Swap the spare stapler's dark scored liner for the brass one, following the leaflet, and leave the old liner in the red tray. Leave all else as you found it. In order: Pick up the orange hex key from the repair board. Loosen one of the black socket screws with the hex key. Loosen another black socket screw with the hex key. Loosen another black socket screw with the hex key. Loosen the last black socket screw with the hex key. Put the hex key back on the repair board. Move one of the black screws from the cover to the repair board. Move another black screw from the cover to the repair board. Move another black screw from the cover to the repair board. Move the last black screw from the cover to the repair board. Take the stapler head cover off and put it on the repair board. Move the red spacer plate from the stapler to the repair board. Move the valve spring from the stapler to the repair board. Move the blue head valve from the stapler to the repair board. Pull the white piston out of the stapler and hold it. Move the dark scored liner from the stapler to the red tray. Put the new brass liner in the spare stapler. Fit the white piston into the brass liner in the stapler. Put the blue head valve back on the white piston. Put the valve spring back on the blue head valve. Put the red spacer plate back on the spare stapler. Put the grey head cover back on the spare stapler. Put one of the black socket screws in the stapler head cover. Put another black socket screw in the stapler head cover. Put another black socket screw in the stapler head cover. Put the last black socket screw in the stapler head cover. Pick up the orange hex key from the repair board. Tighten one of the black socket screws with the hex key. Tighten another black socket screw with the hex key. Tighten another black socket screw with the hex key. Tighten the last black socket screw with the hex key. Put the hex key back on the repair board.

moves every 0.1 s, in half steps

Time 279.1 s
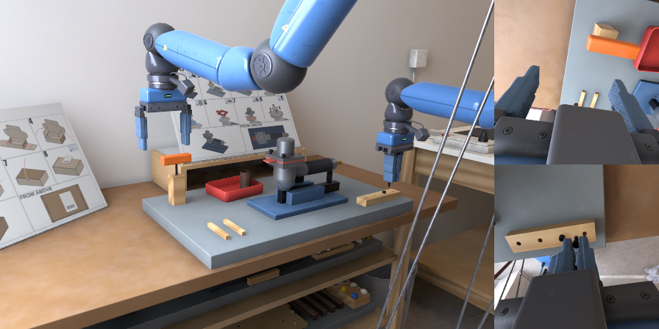C516 R598585523501600500581499558008e647525461 L455558492500600500583500555094e515509439

R423452472500472500500
R416452469498470500500
R414452467498468502500
R414454469498468502500
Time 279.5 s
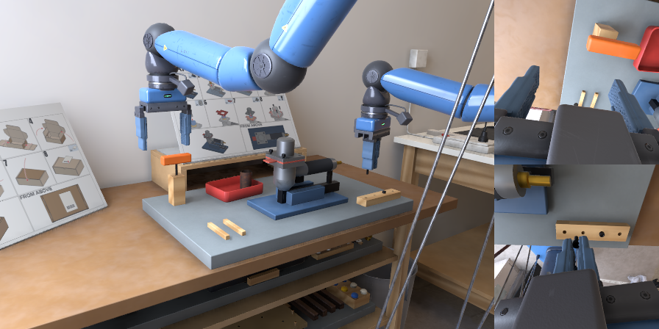C516 R580575517500600501566499575008e642525467 L455558492500600500583500555094e515509439

R412454469500468500500
R412456469500468500500
R412458469498468500500
R412460467498468500500
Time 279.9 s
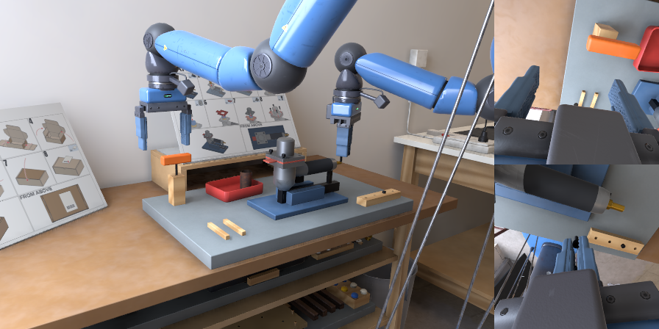C516 R560565510501600501545499589008e629524474 L455558492500600500583500555094e515509439

R412462467500468500500
R412468467500470502500
R418474470498474502500
R439490478498482500500
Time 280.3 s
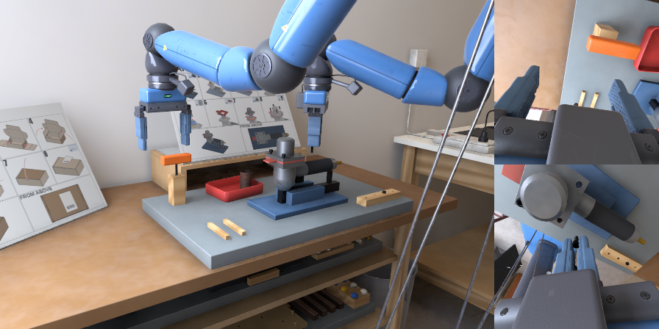C516 R541558502500600500524500597008e614520477 L455558492500600500583500555094e515509439

R462506486500492500500
R483508494500498502500
R496502498
hold
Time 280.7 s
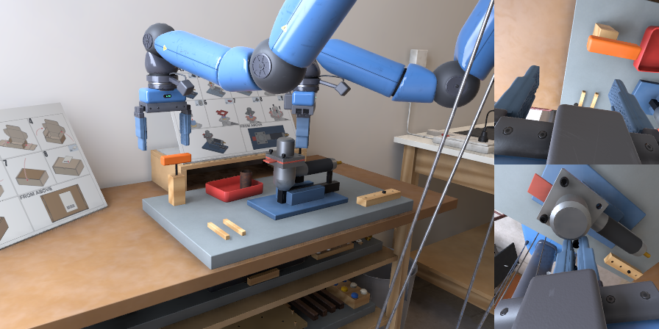C516 R535559500500600500520500598008e610518477 L455558492500600500583500555094e515509439

hold
hold
R500502500
R500506500
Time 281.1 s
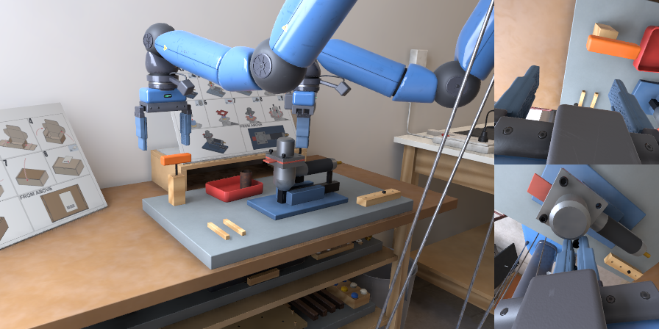C516 R535559501500600500520500598008e610518477 L455558492500600500583500555094e515509439

R500508500
R500508500
R502510500
R502510500
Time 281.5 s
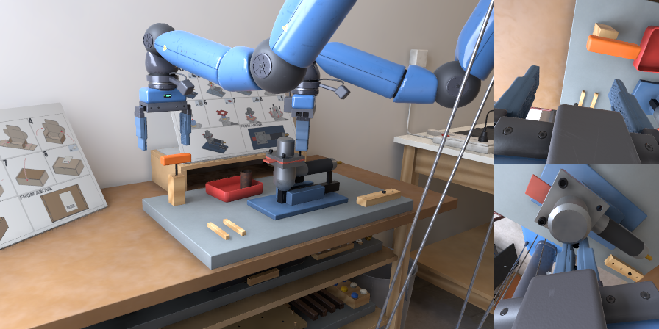C516 R535561501500600500520500598008e610519477 L455558492500600500583500555094e515509439

R500506500
R498504498
R500504498
R500504500
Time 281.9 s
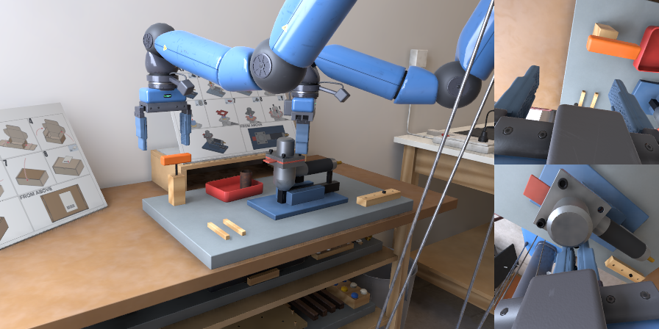C516 R535563500500600500520500598008e610519477 L455558492500600500583500555094e515509439

hold
hold
R500500500500500500516
hold
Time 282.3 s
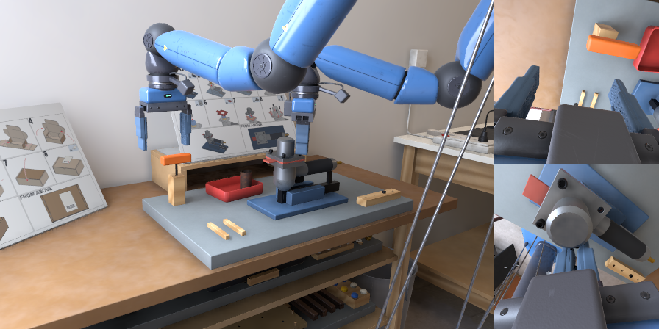C516 R535563501500600500520500598009e610519477 L455558492500600500583500555094e515509439

hold
hold
L503500506
R502492500 L510508535
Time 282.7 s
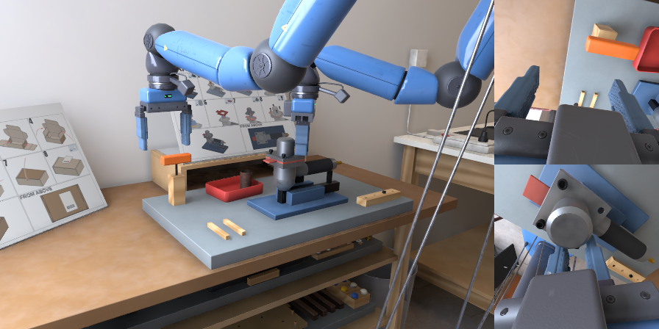C516 R535563500500600500520500598024e610519477 L455559493500600500583500555094e515509440

R502484500 L519518564
R510476503500502500500 L519524566
R523476510500506500500 L514524553
R546490517500514500500 L507512529
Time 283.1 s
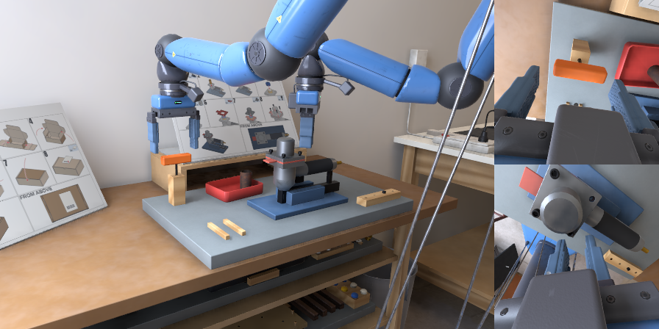C516 R539558502500600500524500597024e612519477 L459564506500600499583500555094e514504447

R567504523500522500500 L503502508
R579520526500530500500 L502498498
R583532527500532500500
R584540529500532500500
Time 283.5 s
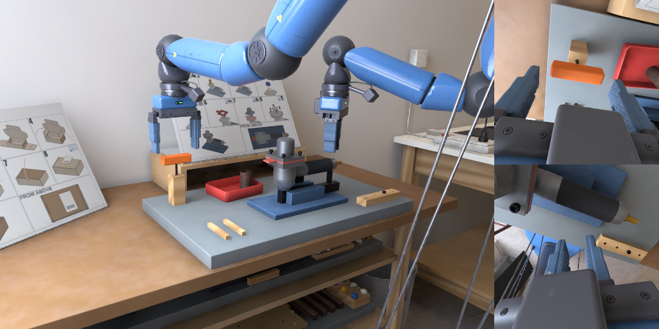C516 R557564508500600500545500589024e625523475 L459564506500600500583500555094e514504448

R582544530500532498500
R581546528500532498500
R579546528502532500500
R577548528502532500500
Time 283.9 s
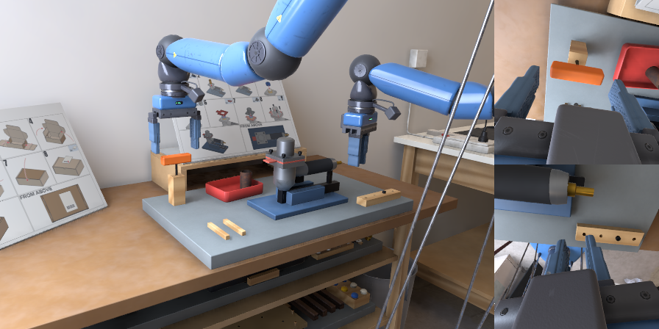C516 R575574515500600500566500575024e638525470 L459564506500600500583500555094e514504448

R577550526500532500500
R575552524500532500500
R569554525502530500500
R554548520502520498500
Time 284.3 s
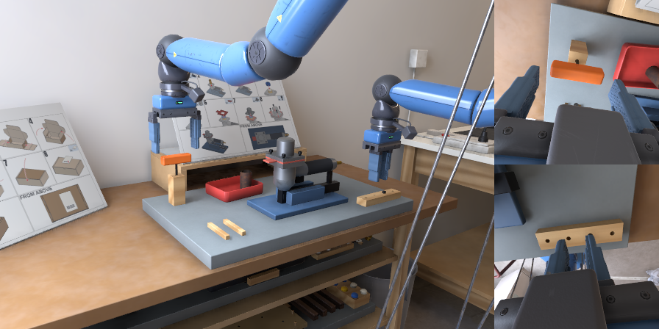C516 R591586520500600500582500558024e646525464 L459564506500600500583500555094e514504448

R537536512500512498500
R517520506
R504506502
R500500500502500500500
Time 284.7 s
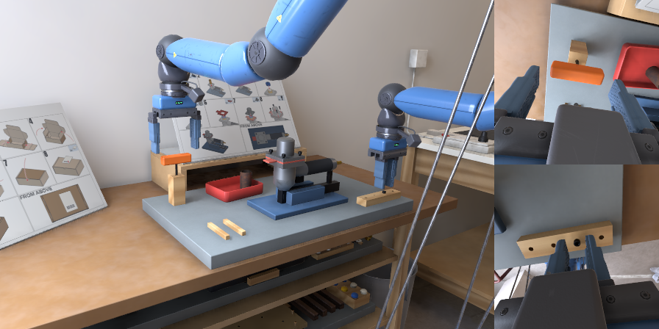C516 R594590522500600500584500555024e647525462 L459564506500600500583500555094e514504448

hold
R500500500 L500502500
R500514500 L500518500
R500526500 L500532500
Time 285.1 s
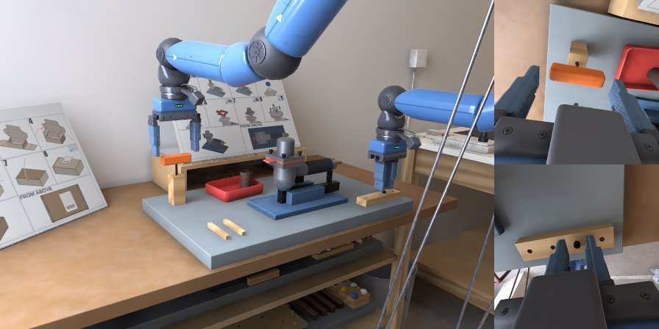C516 R594592522500600500584500555024e647525462 L459567506500600500583500555094e514504448

R498518500 L502536500
L500530502
L500516502
hold
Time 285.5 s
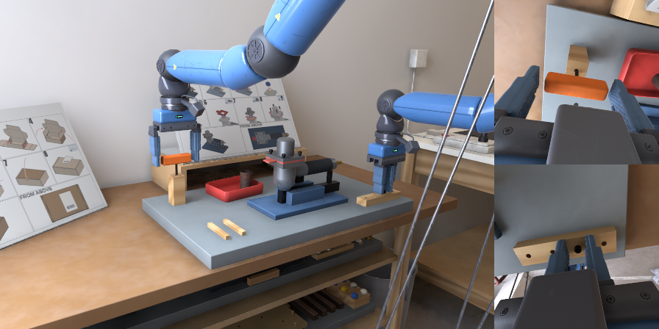C516 R594594522500600500584500555024e646525462 L459572507500600500583500555094e513503449

hold
R502500500500500500476 L502498498500500500460
L500500498500500500460
L500500500500500500460
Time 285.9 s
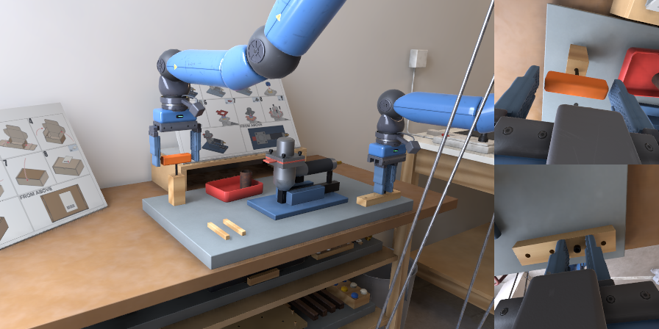C516 R594594522500600500584500555022e647525462 L459572506500600500583500555094e513503448

L500500500
hold
L500500500500500500460
L500500500500500500490
L500500500500500500490
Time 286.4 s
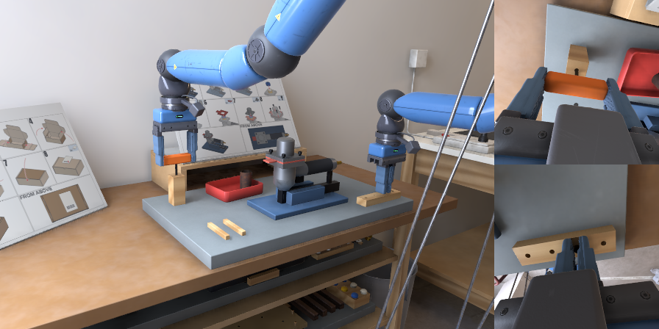C516 R594594522500600500584500555009e647525462 L459572506500600500583500555075e513503449

L500500500500500500490
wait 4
R500480500
R498462498
R483456496500504500500
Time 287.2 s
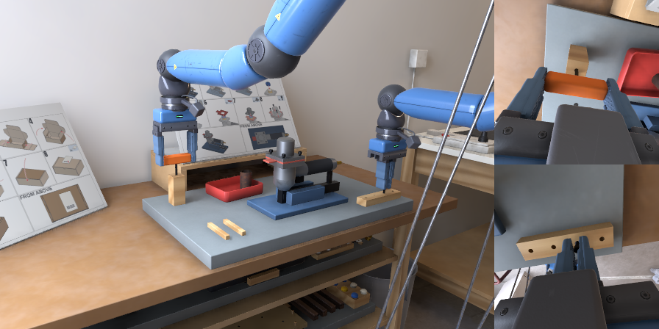C516 R594589522500600500584500555009e647525462 L459572506500600500583500555075e513503449

R465456496500510500500
R445452494500518500500
R427448490498528500500
R416450489498532500500
